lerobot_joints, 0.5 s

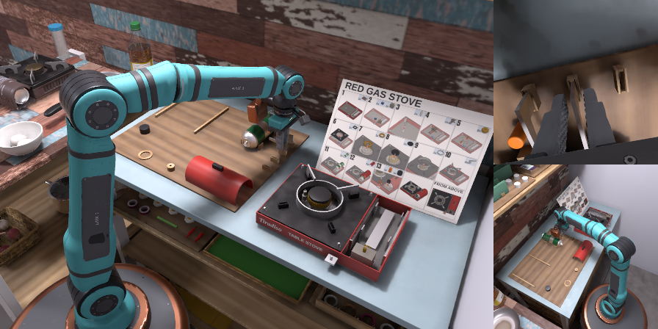R joints 12 8 98 0 74 -112, 721 -137 46, 0 0 -100, -99 -17 0, 18. Camera -112 -799 830, 55 54 -64, 70 -71 0
{"j1.pos": 11.7, "j2.pos": 8.4, "j3.pos": 97.7, "j4.pos": 0.1, "j5.pos": 73.8, "j6.pos": -111.7, "grip.pos": 16}

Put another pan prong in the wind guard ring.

{"j1.pos": 11.7, "j2.pos": 8.5, "j3.pos": 97.5, "j4.pos": 0.1, "j5.pos": 74.0, "j6.pos": -111.6, "grip.pos": 0}
